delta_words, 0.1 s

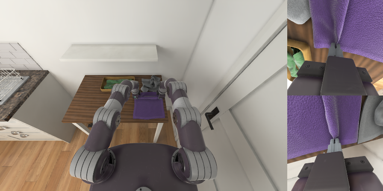R 160 816 608, -1 98 19, -1 -19 98, 3. L -72 817 609, 1 98 18, 0 18 -98, 5. Base. Head 0 52. Camera 845, 0 79 61, 100 0 0

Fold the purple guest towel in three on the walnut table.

R down 3 near 3 tipnear 1 close 2 L down 3 near 4 tipnear 1 close 2 B500500500
